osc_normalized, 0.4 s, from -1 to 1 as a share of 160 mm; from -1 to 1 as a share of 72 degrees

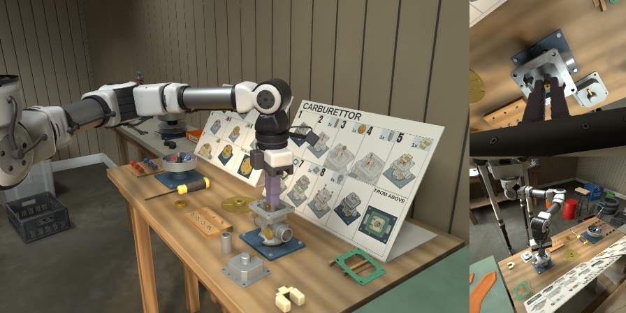R 741 -1 112, 1 0 -100, -17 -99 -1, 9. Base. Camera 341 -644 462, 41 85 -32, 90 -44 -3

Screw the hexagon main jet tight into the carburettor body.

[-0.003, -0.001, 0.000, 0.009, 0.003, -0.657, 1.00, 0.000, 0.000, 0.000]
